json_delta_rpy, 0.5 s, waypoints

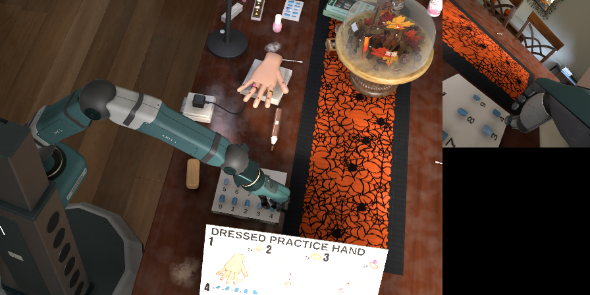R 163 -669 63, 1 -1 -100, 12 -99 1, 8, tips 15 31 124, 15 63 125, 7 44 74. Base. Camera -745 -847 1615, 54 20 -81, 38 -93 2

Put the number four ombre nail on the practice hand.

{"arm": {"position": {"x": 15.6, "y": 4.2, "z": -30.0}, "grip": 0.07, "thumb": {"thumb_x": 0.1, "thumb_y": -0.1, "thumb_z": 0.0}, "index": {"index_x": -0.4, "index_y": -0.7, "index_z": 0.0}, "middle": {"middle_x": -0.1, "middle_y": 0.0, "middle_z": -0.8}}, "base": {"forward": -0.8, "left": 0.0, "turn_left": -0.1}}
